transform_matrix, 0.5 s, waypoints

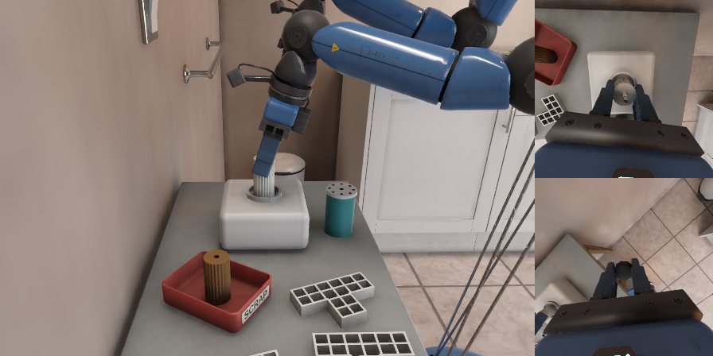R 581 -198 216, 34 -10 -93, -28 -96 0, 28. L 541 127 135, 29 3 -96, 11 -99 0, 35. Base. Camera 353 809 428, 23 -88 -41, -97 -26 1
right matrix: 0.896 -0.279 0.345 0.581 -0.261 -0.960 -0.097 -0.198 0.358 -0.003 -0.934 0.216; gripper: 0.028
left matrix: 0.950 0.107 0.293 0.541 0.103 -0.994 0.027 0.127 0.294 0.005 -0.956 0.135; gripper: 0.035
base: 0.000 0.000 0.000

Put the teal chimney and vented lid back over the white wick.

right matrix: 0.896 -0.279 0.345 0.580 -0.261 -0.960 -0.096 -0.198 0.358 -0.004 -0.934 0.215; gripper: 0.000
left matrix: 0.952 0.106 0.287 0.542 0.102 -0.994 0.032 0.127 0.289 -0.001 -0.957 0.134; gripper: 0.056
